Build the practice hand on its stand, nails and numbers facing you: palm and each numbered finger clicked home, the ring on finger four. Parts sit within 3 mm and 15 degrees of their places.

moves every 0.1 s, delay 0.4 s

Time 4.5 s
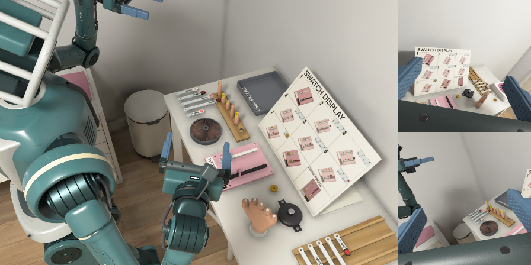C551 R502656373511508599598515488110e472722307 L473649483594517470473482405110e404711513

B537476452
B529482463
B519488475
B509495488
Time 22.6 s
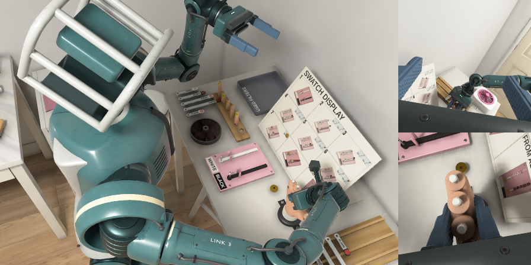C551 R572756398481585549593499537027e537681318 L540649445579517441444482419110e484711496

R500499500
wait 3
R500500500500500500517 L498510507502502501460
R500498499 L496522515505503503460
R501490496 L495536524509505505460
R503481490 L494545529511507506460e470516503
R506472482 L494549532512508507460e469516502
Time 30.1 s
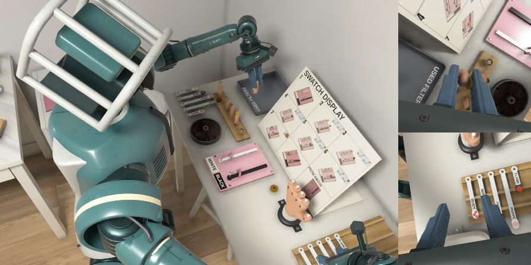C551 R583739345481585549593500536044e527673289 L550733494522593472422500437017e468709506

L515496450499503500500e523495487
L512499447500503499500e523501481
L511501446500503499500
L511501445500504500500
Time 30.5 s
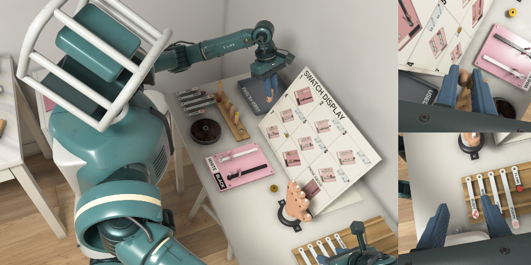C551 R583739345481585549593500536044e527673289 L560726473521593471419500441017e483707500

L511502446500504500500
L511502446500503500500
L510501446499503500500e522503467
L510501445499503500500
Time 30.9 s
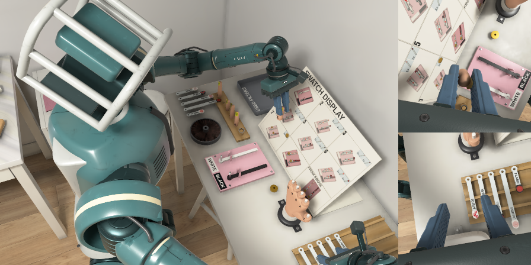C551 R583739345481585549593500536044e527673289 L565726451520593470416501445017e493708491

L511502445500504499500
L511501446500504499500
L511501446500503500500
L510501446500503500500
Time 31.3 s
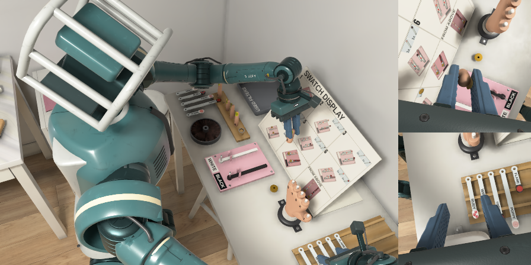C551 R583739345481585549593500536044e527673289 L570726428518593469414500450017e503708477

L510502447500503499500e514492459
L510503450500503499500e511492459
L509506453500503500500
L508511463
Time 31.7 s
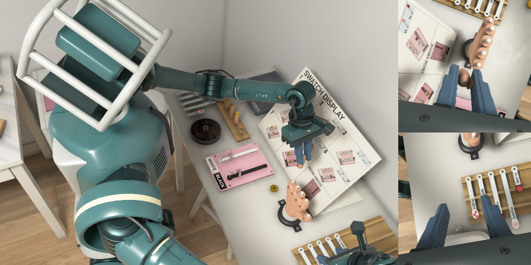C551 R583739345481585549593500536044e527673289 L575727405516593468411500454017e511704462

L505517473499502499500
L503523486
L501527495
L500525500500500500500
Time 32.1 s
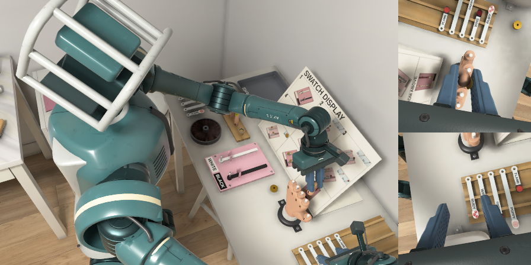C551 R583739345481585549593500536044e527673289 L578729383515594468409500458017e515700445

L499519501
L499511501
hold
hold
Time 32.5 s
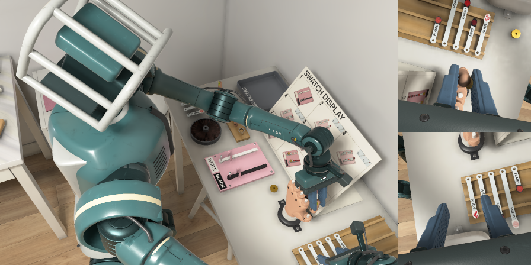C551 R583739345481585549593500536044e527673289 L579737378515593467409501459017e514703443

hold
hold
L499500501
L498500501
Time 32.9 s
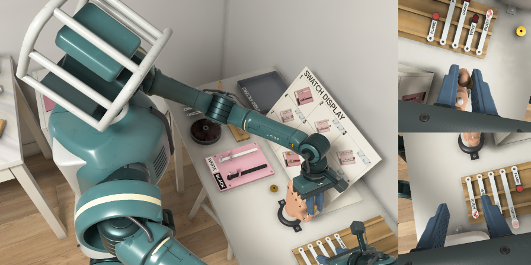C551 R583739345481585549593500536044e527673289 L579743378515593467409501460017e513705443

L497502501
L498504500
L499506500
L500506500
L500506500
L500509500
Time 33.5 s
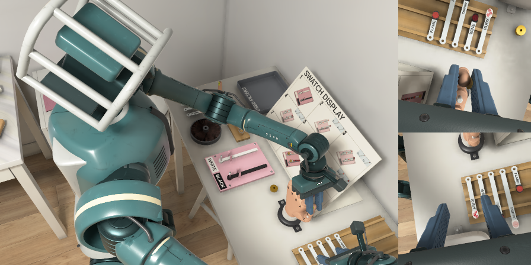C551 R583739345481585549593500536044e527673289 L578743379515593467409501459017e513706444

L500511500
L500513501
L501509500
L501509501
